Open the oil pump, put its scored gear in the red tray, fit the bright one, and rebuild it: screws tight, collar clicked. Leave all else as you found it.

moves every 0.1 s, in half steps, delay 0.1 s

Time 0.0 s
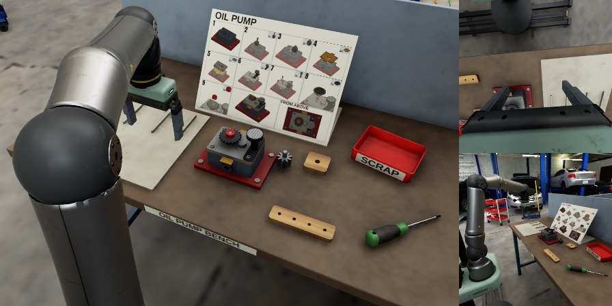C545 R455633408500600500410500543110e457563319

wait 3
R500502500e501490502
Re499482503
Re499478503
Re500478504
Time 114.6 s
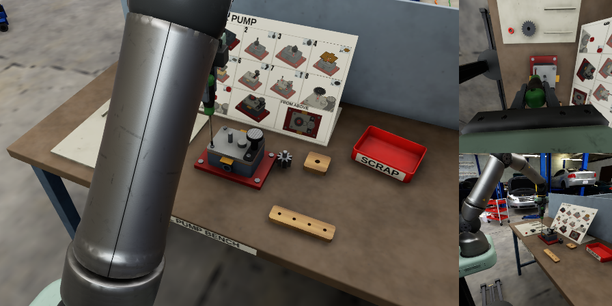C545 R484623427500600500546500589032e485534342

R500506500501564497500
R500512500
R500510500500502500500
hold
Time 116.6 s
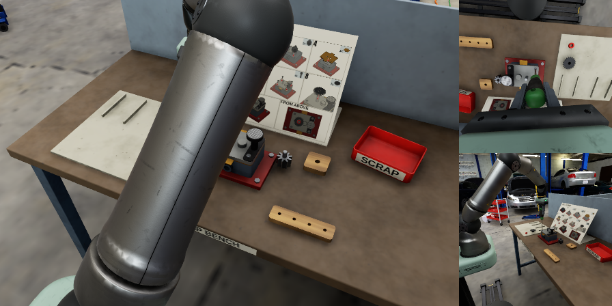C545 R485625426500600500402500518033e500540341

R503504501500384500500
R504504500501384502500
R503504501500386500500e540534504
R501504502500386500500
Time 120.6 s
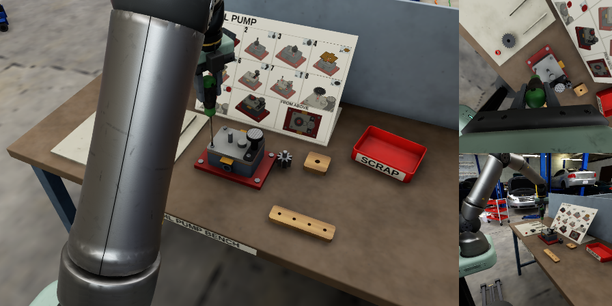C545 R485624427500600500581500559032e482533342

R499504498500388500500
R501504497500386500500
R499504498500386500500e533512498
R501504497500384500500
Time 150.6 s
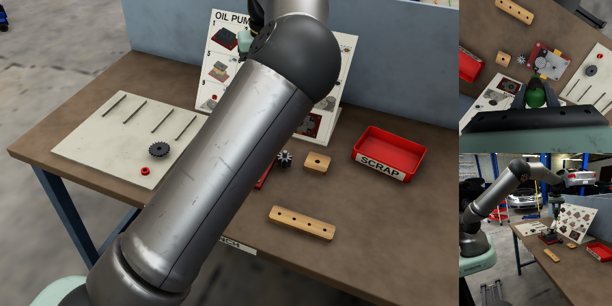C545 R515622432500600500400500500032e514552342

R498500501500612500500e474480504
R498498501500612500500
R501500502500612500500
R497500503500612500500e474486506
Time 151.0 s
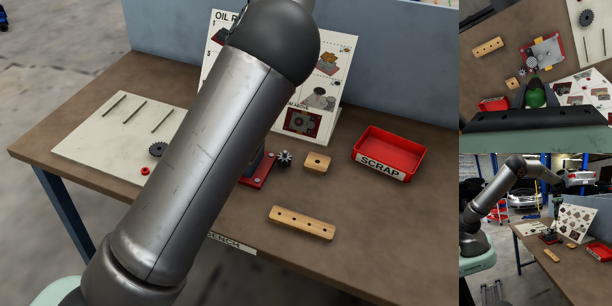C545 R515622432500600500434500575032e508547343

R499498503500612500500
R503500501500612500500
R501500502502612499500e474488506
R499500503500612500500
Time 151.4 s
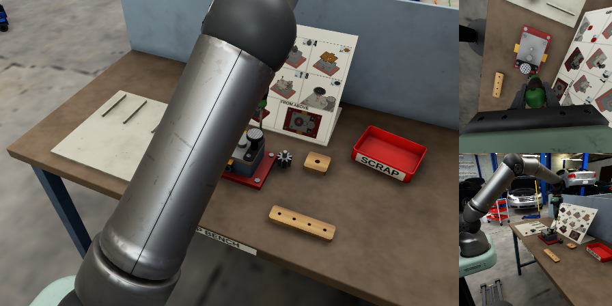C545 R515623433500600500514500599032e502544345

R501500502500612500500
R501498502500612500500e477492507
R502500499500604500500
R504508499500564500500
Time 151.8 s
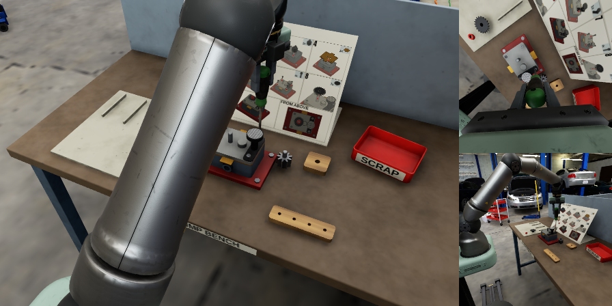C545 R515623433500600500584500555032e497542347

R498512501499522498500
R500508500
hold
hold
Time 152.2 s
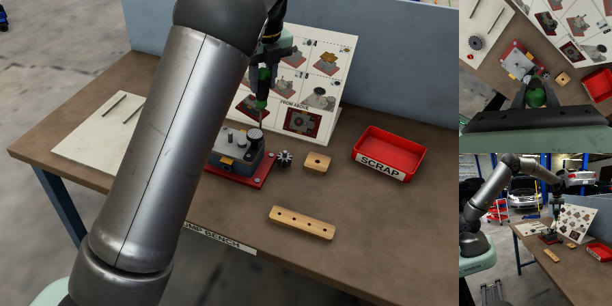C545 R515624433500600500592500538032e495542348

R499504498500452500500
R499504498500404500500e525508492
R499504498500388500500
R501504497500386500500
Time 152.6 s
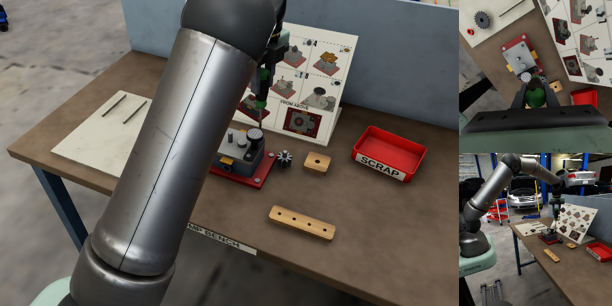C545 R515624433500600500566500575032e497543347

R501504497500386500500e531512492
R502504499500386500500
R502504499500384500500
R501504497500384500500e532516494
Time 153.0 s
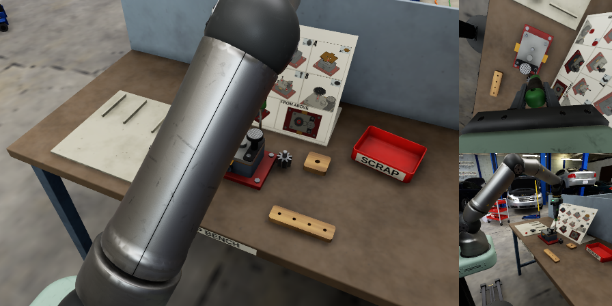C545 R515624432500600500487500599032e503545345

R501504497500386500500
R504504499500386500500
R502504499500386500500e532522494
R502504499500386500500
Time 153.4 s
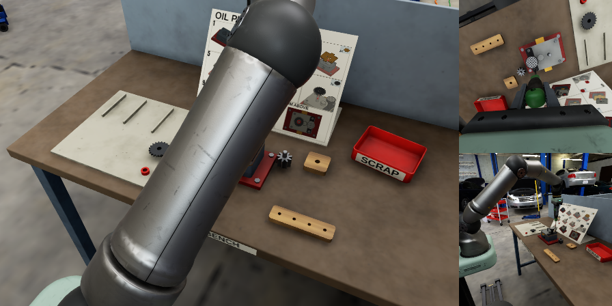C545 R515624432500600500417500555032e509548343

R504504499500386500500
R504504500500386500500e533526496
R503504501500384500500
R503504501500386500500
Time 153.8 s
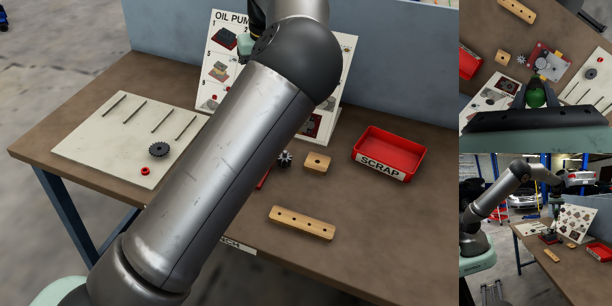C545 R515624432500600500404500473032e515553342

R503504501500386500500e529530497
R503504501500386500500
R503504501501386502500
R503504501501386502500e526532501
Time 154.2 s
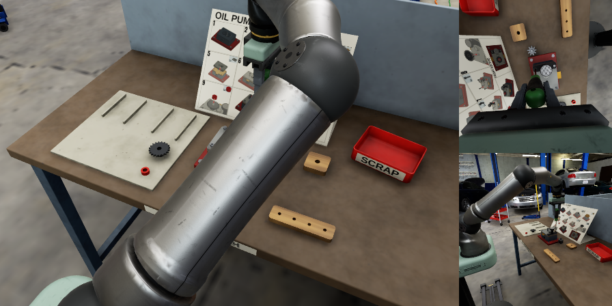C545 R516624432500600500457500410032e520558342

R501504502500384500500
R501502502500392500500
R501496502500434500500e512520502
R503488501501484502500
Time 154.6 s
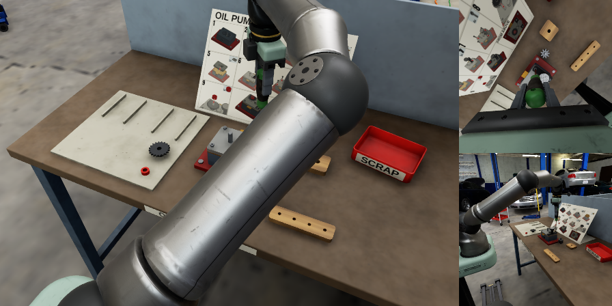C545 R516624432501600500534500406032e524563342

R502488499501542502500
R501494497500588500500
R499500498500608500500e482474498
R499500498500612500500
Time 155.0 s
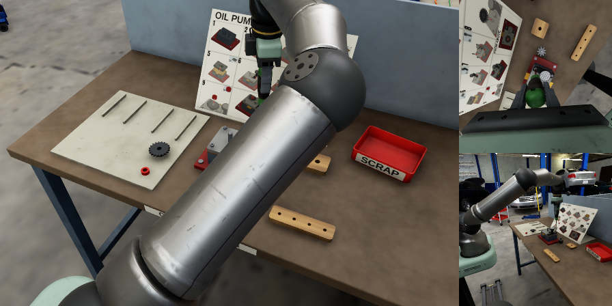C545 R516622432500600500493500400032e523562342

R499500496500612500500
R497500499500612500500e478474500
R497500499500612500500
R499500498498612501500e477478502
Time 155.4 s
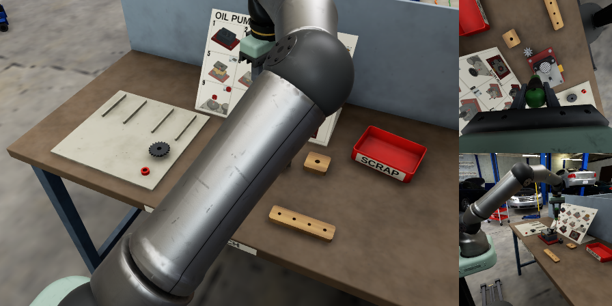C545 R516622432500600500420500440032e519556342

R497498499500612500500
R498498501500612500500
R498498501500612500500e475482503
R498500501500612500500
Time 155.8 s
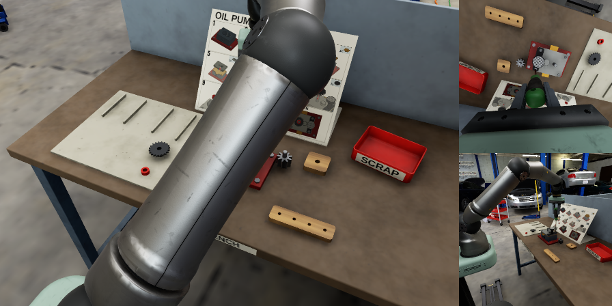C545 R515622432500600500402500521032e513550342

R498500501500612500500
R498498501500612500500e474482504
R499500503500612500500
R501500502502612499500
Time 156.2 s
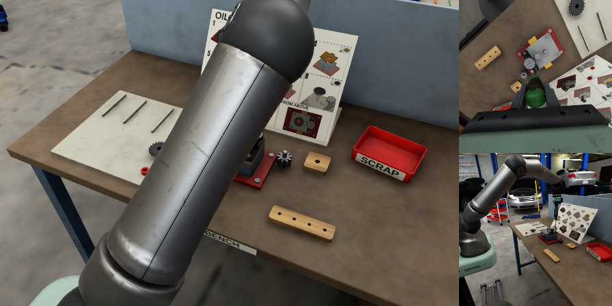C545 R515622432500600500461500592032e505546344

R499500503502612499500e474488506
R501498502500612500500
R501500502500612500500
R499500503500612500500
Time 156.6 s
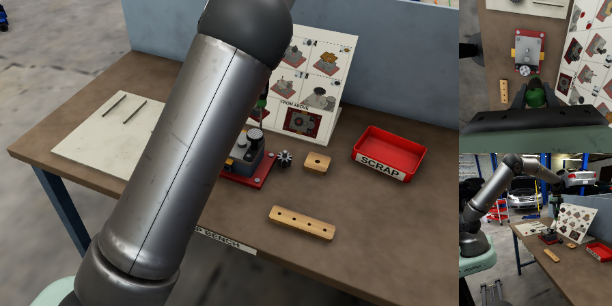C545 R515622433500600500535500594032e501544345

R500500500500612500500e480492508
R504502500500604500500
R502506499500564500500
R498510501500522500500
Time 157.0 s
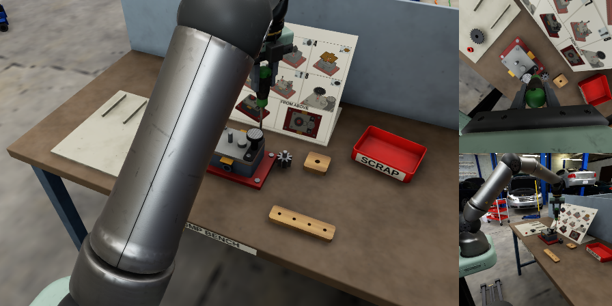C545 R515623433500600500591500542032e496542347

R502510499
R500506500500500500500
R500504500
hold
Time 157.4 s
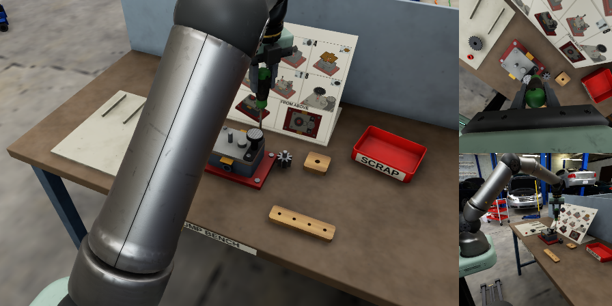C545 R515624433500600500593500538032e495542347

R500504500500492500500
R500504500500452500500
R499504498500408500500e525510492
R499504498500390500500
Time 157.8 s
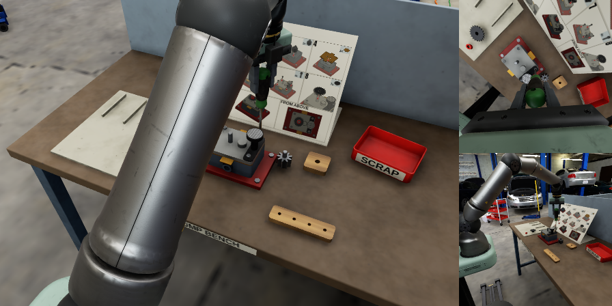C545 R515624433500600500581500559032e496542347

R501504497500386500500
R499504498500386500500e532512494
R501504497500386500500
R502504499500384500500
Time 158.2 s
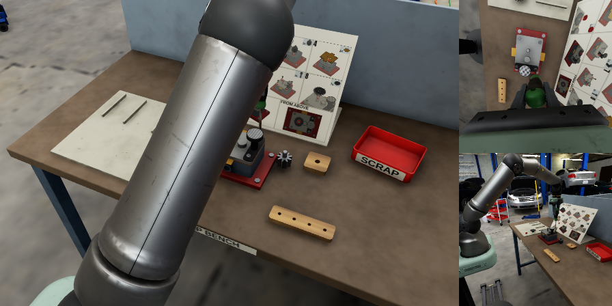C545 R515624432500600500509500600032e501544345

R502504499500384500500
R502504499500386500500e534520493
R504504499500386500500
R504504499500386500500
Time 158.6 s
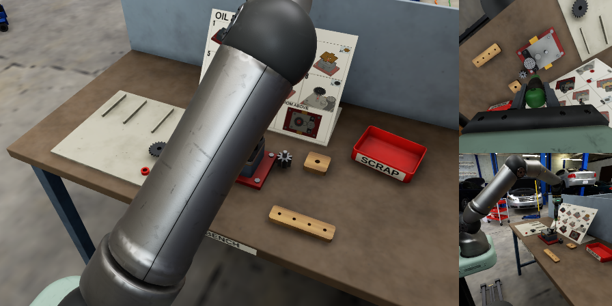C545 R515624432500600500430500572032e507547344

R504504499500386500500e532522494
R502504499500386500500
R504504500500384500500
R503504501500384500500e531528496
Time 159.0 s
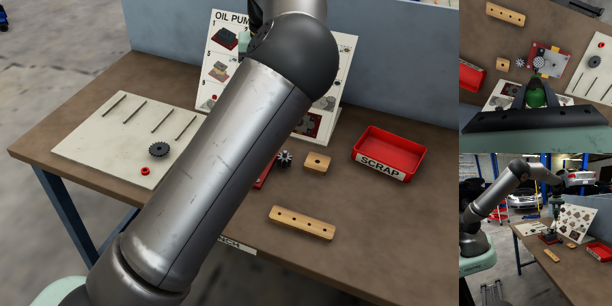C545 R515624432500600500400500494032e514551342

R503504501500386500500
R504504500500386500500
R503504501500386500500e528530500
R503504501500386500500
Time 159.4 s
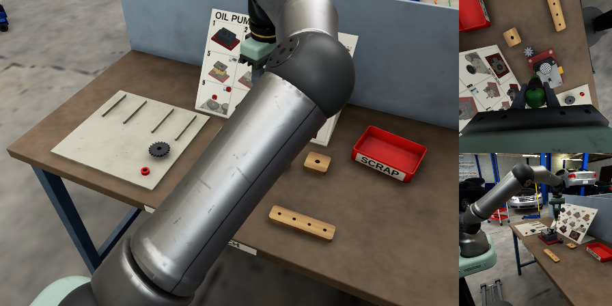C545 R515623432500600500439500421032e519557342

R503504501501386502500
R503504501500386500500e522530502
R501502502500392500500
R503496501500432500500
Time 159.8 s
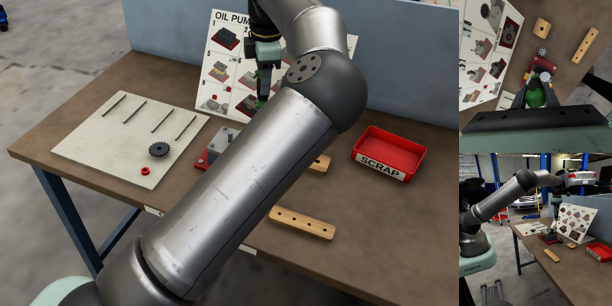C545 R516623432501600500519500402033e524562342

R502488499500484500500
R502488499500544500500e494492500
R500494500500590500500e488484498
R499500498500608500500
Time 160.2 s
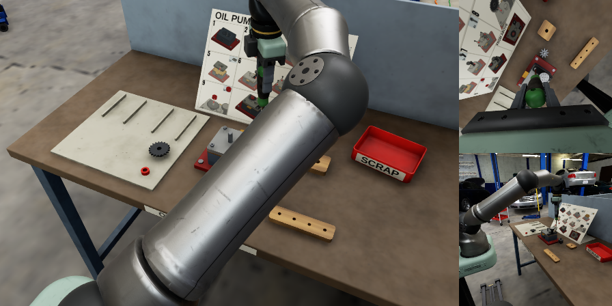C545 R516622432500600500514500401032e524563342

R499500496500610500500
R499500498500612500500
R500498500500612500500e480476499
R497498499500612500500
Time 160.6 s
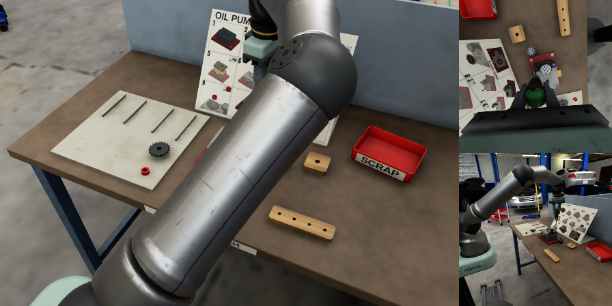C545 R516622432500600500435500424032e520557342

R497500499501612502500
R497500499500612500500e477478501
R498500501500612500500
R498500501500612500500
